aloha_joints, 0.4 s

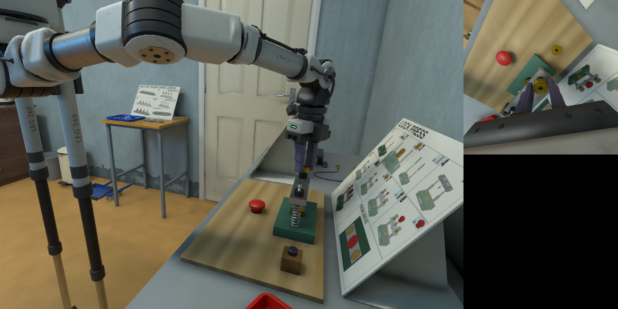R joints -3 103 -109 65 111 -79 91, 776 357 143, 0 0 -100, 46 89 0, 28. Torso joints 649. Base. Camera 901 -260 352, -46 84 -29, 87 49 4
[-0.053, 1.805, -1.900, 1.135, 1.930, -1.383, 1.596, 0.26, 0.649, 0.000, 0.000, 0.000]

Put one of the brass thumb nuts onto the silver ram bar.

[-0.076, 1.842, -1.969, 1.125, 1.994, -1.353, 2.326, 0.39, 0.649, 0.000, 0.000, 0.000]
